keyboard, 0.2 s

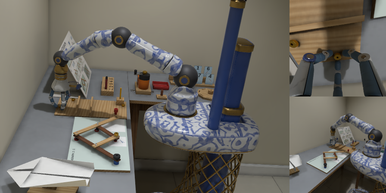R -342 837 1688, 0 100 0, -56 0 -83, 30, tips 0 -23 146, 20 11 147, -20 12 147. Base. Camera 862, 4 40 91, 99 -10 0

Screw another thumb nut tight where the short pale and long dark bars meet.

-
